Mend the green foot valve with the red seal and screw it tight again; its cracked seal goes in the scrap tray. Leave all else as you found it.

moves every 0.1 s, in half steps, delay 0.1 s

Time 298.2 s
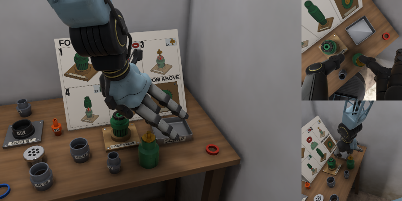C533 R491605393522592534590495456041t500467676i530620661m500531678r470618663e447445313

R442516565507482500500r500504497
R461530544504486501500i500503497
R478540526503492502500
R488542511502496501500
R496536502i500505496
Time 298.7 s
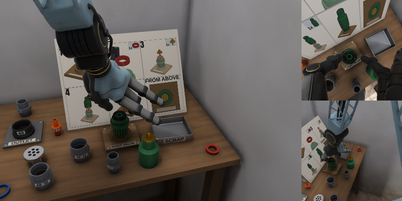C533 R478611407517590539595496469050t500462676i530621660m500535678r470625657e445449324

R498520499
Ri500503497
hold
hold
Rt500501500m500499500
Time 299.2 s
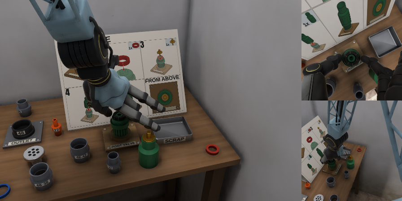C533 R477616407516590540595496469050t500462676i530625657m500535678r470625657e445451329

Rt500505500m500496500
Rt500508500m500492500
Rt500506500m500494500
Rt500503499i500498502m500496499r500499501
Rt500503499i500493506m500496499r500496503
R502498501i500493506r500494505
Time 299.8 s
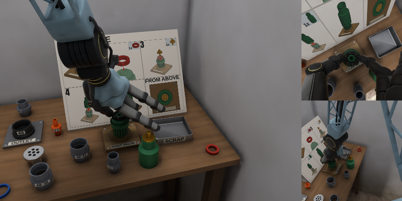C533 R477616408516590540595497469038t500468676i530625657m500529678r470625657e445451329

R503484499t500505499i500492506m500494499r500494505
R509468501500502500500i500493505r500492506
R531464504498506496500t500506499i500492506m500494499r500492506
R558470510494512491500t500505499i500492505m500495499r500492506
R585484514493518488500t500503499i500492505m500496499r500492505
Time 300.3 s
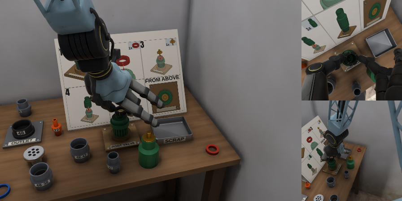C533 R480611408518590540594496468035t500469675i530613666m500527677r470614665e444449325

R603492516493520488500t500504500i500494504m500494499
R601498515496518495500t500505499i500493504m500493498r500495503
R588500513500514500500i500493504m500492498r500493504
R581504509502512504500i500494503m500493498r500493504
R574520509503510507500t500503499i500496502m500495499r500495502e563520521
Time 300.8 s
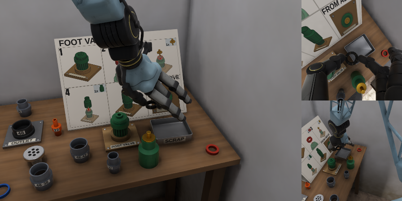C533 R503608412528590532588489454033t500470676i530602673m500527677r470604672e447452330

R571538512504508508500t500502499i500500499m500496499r500499500e570528528
R552548509504506505500i500503499r500502499e561530531
R528550502501504503500t500503500i500504498m500495499r500503498
R507534500502502501500t500504499i500501500m500494498r500501500
R500518500i500496502r500497501
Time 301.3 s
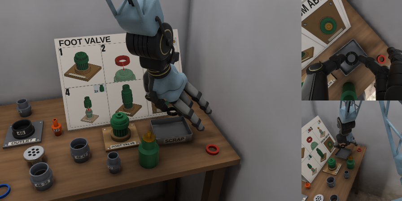C533 R518618413525591532585494448033t500470675i530602673m500527677r470601673e462459337

Rt500503499m500495499
Ri500500499m500497499r500499500
Ri500503498r500504498
R496512499500506500500i500505498r500505498
R493530500500514500500i500504498m500495499r500504498
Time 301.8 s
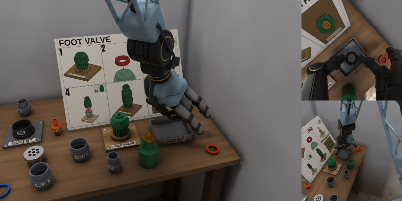C533 R518620414525591533585495448033t500470675i530600673m500527677r470600673e464460338

R490550501498514499500m500494499
R496556499498510499500t500504499i500499500m500493498r500499500
R501548498i500497502r500497502
R501534498t500503500i500498501m500495499r500498501
R500518500i500501500r500501500
